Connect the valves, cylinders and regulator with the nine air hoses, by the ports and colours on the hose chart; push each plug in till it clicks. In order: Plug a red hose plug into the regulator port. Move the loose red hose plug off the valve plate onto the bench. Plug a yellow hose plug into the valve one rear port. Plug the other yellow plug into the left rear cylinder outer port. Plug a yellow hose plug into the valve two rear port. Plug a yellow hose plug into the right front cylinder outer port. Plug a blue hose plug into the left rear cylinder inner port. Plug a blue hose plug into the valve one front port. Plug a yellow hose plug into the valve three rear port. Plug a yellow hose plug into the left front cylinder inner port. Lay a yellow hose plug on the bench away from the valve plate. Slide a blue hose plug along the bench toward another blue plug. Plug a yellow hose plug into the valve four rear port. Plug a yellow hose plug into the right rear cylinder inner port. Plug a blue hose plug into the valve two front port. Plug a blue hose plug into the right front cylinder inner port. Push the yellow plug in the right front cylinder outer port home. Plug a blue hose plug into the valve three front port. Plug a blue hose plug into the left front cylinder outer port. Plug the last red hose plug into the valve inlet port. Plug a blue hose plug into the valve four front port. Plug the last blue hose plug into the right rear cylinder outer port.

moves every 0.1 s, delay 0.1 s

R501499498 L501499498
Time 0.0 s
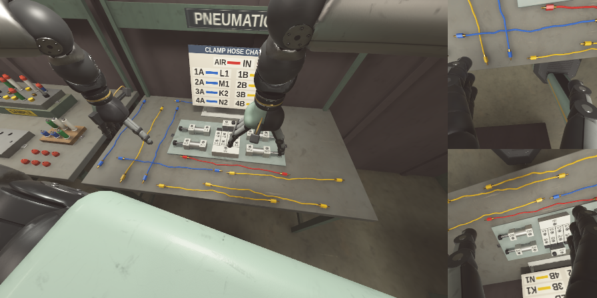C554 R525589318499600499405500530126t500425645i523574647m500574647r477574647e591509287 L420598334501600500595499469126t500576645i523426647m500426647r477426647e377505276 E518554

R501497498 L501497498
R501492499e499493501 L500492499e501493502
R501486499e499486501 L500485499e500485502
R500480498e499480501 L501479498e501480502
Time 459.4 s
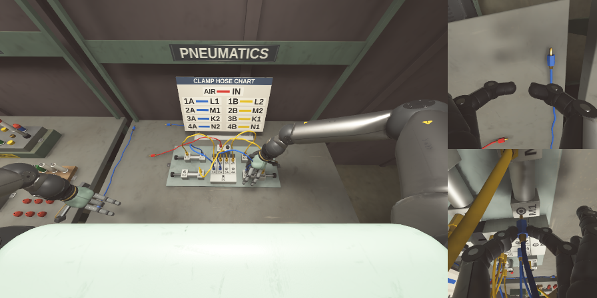C557 R533680333466594501497500400007t500486644i523578645m500512645r477578645e611563308 L357677289499600500403499523015t500517629i523398629m500484631r477398630e357551236 E500557

R500505500497500499500
R500505500498500499500
R500504499
R501503499 L501499499
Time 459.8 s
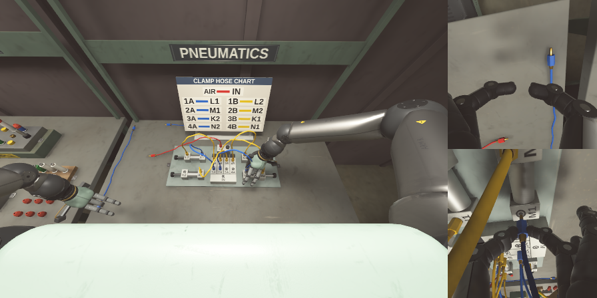C557 R533682333467594498497497400007t500486644i523578645m500512645r477578645e608564309 L357677289499600500403499523015t500517629i523398629m500484631r477398630e357551236 E500557

R501504499
R501505499
R501505499
hold
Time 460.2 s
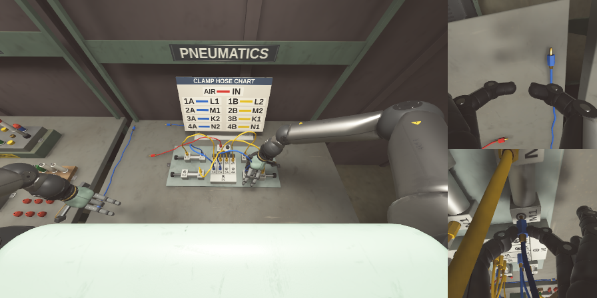C557 R533684333467594498497497400007t500486644i523578645m500512645r477578645e608565309 L357677289499600500403499523015t500517629i523398629m500484631r477398630e357552236 E500557

hold
Rt500528484m500459470
hold
R502502499
R502505499
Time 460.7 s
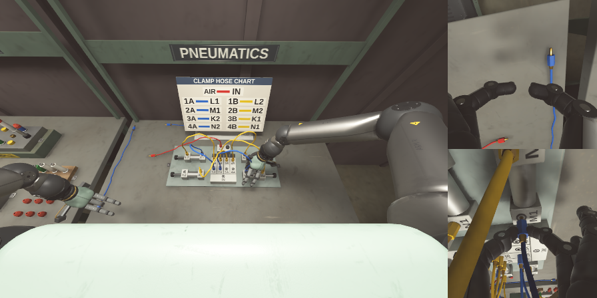C557 R533685333467594498497497400007t500487644i523578645m500512645r477578645e607565309 L357677289499600500403499523015t500517629i523398629m500484631r477398630e357552236 E500557

R502508498
R502510498
R502510498
R503512498
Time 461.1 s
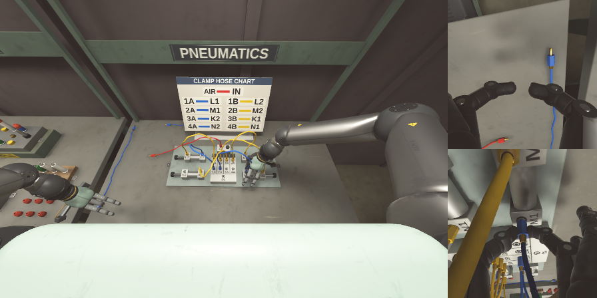C557 R533686333467594498497497400007t500487643i523578645m500512645r477578645e607566309 L357677289499600500403499523015t500517629i523398629m500484631r477398630e357552236 E500557

R503513498t500529483m500458470
R502511498
Rt500529483
R503509497
hold
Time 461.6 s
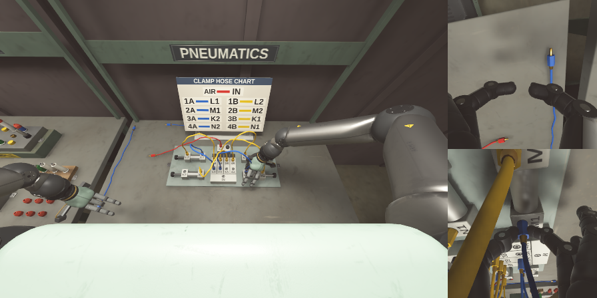C557 R533688334466594499497497400007t500487643i523578645m500512645r477578645e607568310 L357677289499600501403499523015t500517629i523398629m500484631r477398630e357552237 E500557

hold
R502506497t500516493m500475488
R502503498t500499500m500499500
R502503498m500500501
R502502498m500499500
R502496498t500500499m500499500
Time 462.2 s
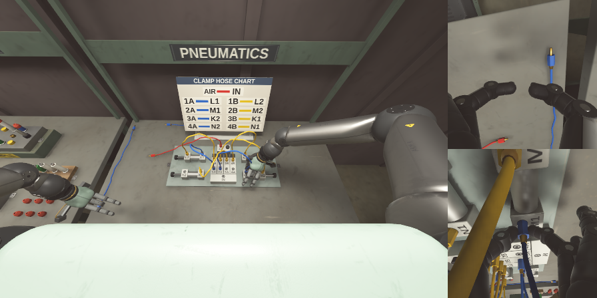C557 R533688333467594498497497400011t500486643i523578645m500514646r477578645e607567309 L357677289499600500403499523015t500517629i523398629m500484631r477398630e357552236 E500557

R502489497t500499500m500500499
R504483498t500496500i500502499m500504499r500502499
R508480497t500492501i500513493m500508500r500512493
R515480493t500492501i500518489r500517491
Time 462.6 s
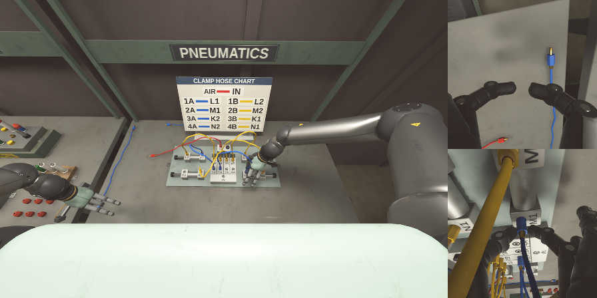C557 R534684333467594498497497400014t500483643i523578645m500515645r477578645e609565308 L357677289499600500403499523015t500517629i523398629m500484631r477398630e357551236 E500557

R521482487i500517489r500516490
R524487476t500497501i500512491r500513491
R522492466i500508494r500505496e529500474
R515495456r500508493e527507472
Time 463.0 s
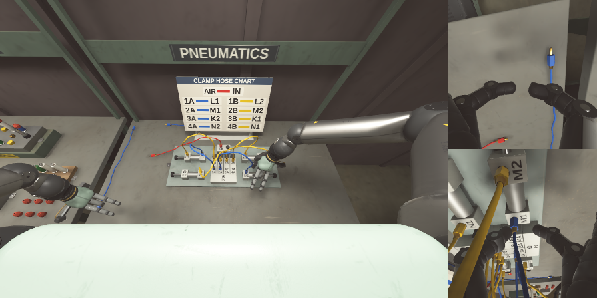C557 R542677327467594498497497400028t500476644i523597634m500522646r477596635e618560302 L357677288499600500403499523015t500517629i523398629m500484631r477398630e357551236 E500557

R508496453i500503498r500504496
R504496469r500503497
R503495486r500503497
R503494495503501499500i500501499r500503498
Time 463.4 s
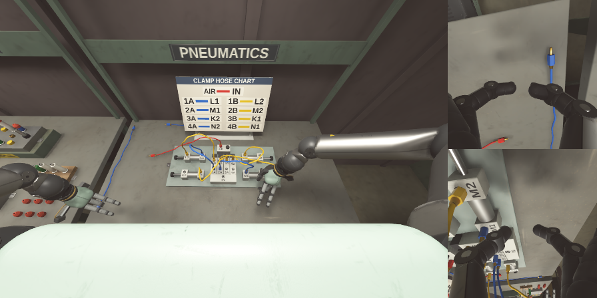C557 R545677311466594495498494400029t500476645i523602630m500522646r477599632e626563293 L356676288499600500403499523015t500517629i523398629m500484631r477398630e356551235 E500557

Ri500502498
Rr500503497
Rr500502498
R503494496r500501499
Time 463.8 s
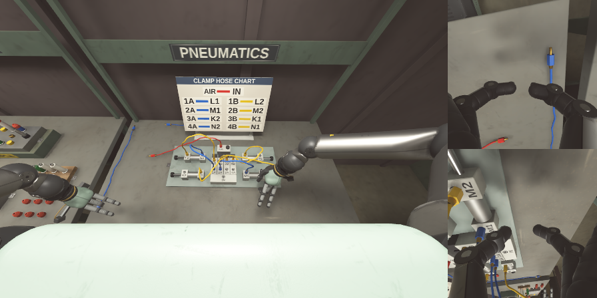C557 R545677310466594493500492400029t500476645i523601631m500522646r477602630e626563293 L357677288499600500403499523015t500517629i523398629m500484631r477398630e357551234 E500557

hold
hold
hold
hold
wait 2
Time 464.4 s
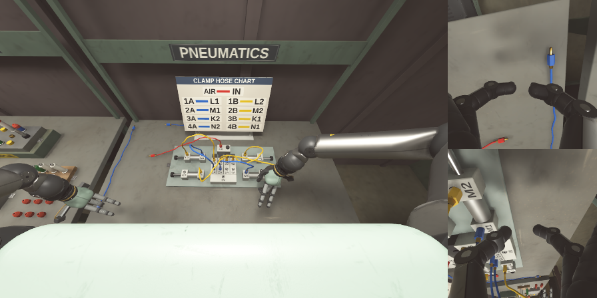C557 R545677310466594493500492400029t500476645i523601631m500522646r477603629e626563293 L357677288499600500403499523015t500517629i523398629m500484631r477398630e357551234 E500557

hold
hold
hold
hold
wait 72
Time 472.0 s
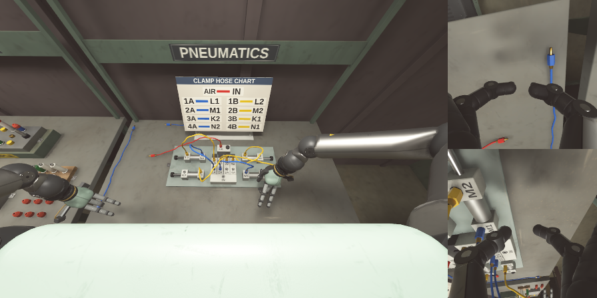C557 R545677310466594493500492400029t500476645i523601631m500522646r477603629e626563293 L357677288499600500403499523015t500517629i523398629m500484631r477398630e357551235 E500557

hold
hold
hold
hold
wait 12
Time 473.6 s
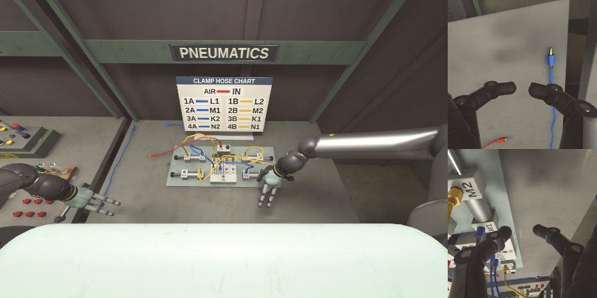C557 R545676310467594494499493400029t500476645i523601631m500522646r477603629e626562293 L357677288499600500403499523015t500517629i523398629m500484631r477398630e357551235 E500557

hold
hold
R503498498
R501508499
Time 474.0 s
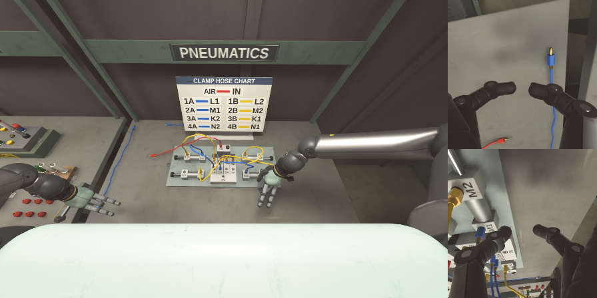C557 R546676310467594494499494400029t500476645i523601631m500522646r477603629e626562293 L357677288499600500403499523015t500517629i523398629m500484631r477398630e357551235 E500557

R498518499
R497524498
R496527498
R496527497
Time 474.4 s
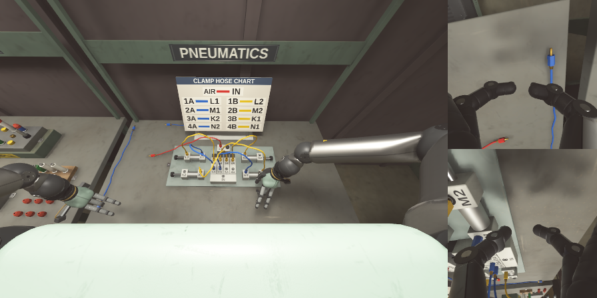C557 R544685311467594497498496400029t500476645i523601631m500522646r477603629e624567295 L356677289499600501403499523015t500517629i523398629m500484631r477398630e356552236 E500557

R497524495
R499514496
R500504498
hold
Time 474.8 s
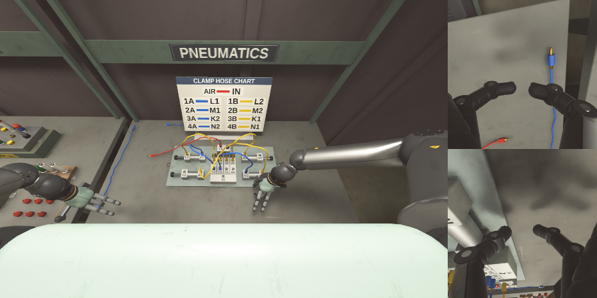C557 R543693309467594498497497400029t500476645i523601631m500522646r477603629e621573295 L356677289499600500403499523015t500517629i523398629m500484631r477398630e357552236 E500557

hold
hold
hold
R518488499t500501500i500502498
